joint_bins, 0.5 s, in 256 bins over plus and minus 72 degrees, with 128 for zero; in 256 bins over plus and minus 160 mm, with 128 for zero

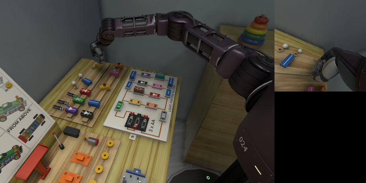R joints 102 70 -109 69 67 -60 55, 536 -546 110, 0 0 -100, 68 -73 0, 27, tips 13 11 104, 12 65 105, 5 37 56, -8 34 50, -17 33 45. Torso joints 563. Base. Camera 404 155 568, -6 -71 -70, -100 7 2

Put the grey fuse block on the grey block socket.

129 125 129 128 125 121 137 39 128 128 128 128 128 128 128 129 126 128 129 126 127 129 126 128 128 128 128
